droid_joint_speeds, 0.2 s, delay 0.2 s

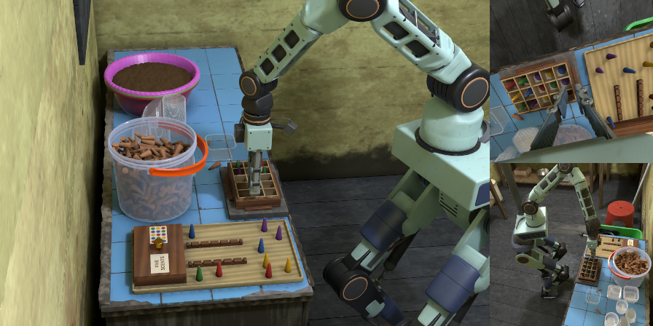R joints 5 45 -37 114 45 37 -50, 396 -252 89, 0 0 -100, 37 93 0, 20. Torso joints 264. Base. Camera 1174 1014 1109, -43 -72 -54, -87 49 3

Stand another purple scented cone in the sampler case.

[-0.35, 0.01, -0.04, 0.12, 0.16, -0.06, 0.15, 0.86, 0.003, 0.000, 0.000, 0.00]
